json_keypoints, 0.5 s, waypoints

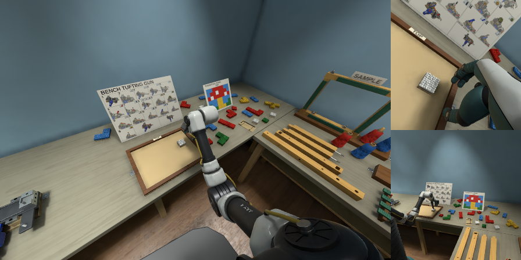R 581 -251 85, 0 0 -100, 99 17 0, 49, tips 15 15 124, 24 78 125, 6 79 125, -10 40 66, -22 39 60. Base. Head -26 38. Camera 124 -39 600, 64 -34 -69, -43 -90 5
{"arm": {"points": [580.6, -250.4, 204.8, 546.7, -256.4, 84.8, 614.3, -244.8, 84.8], "thumb": [14.7, 14.9, 124.4], "index": [23.8, 78.4, 125.3], "middle": [6.1, 78.6, 125.5], "ring": [-9.9, 40.3, 66.1], "little": [-21.6, 39.4, 59.7]}, "base": [0.0, 0.0, 0.000], "head": [-0.449, 0.659]}

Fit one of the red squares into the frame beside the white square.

{"arm": {"points": [545.0, -361.4, 191.0, 510.6, -366.8, 71.0, 578.8, -355.6, 70.9], "thumb": [14.8, 14.3, 124.4], "middle": [6.1, 78.5, 125.4], "ring": [-9.9, 40.3, 65.6], "little": [-21.4, 39.4, 59.8]}}
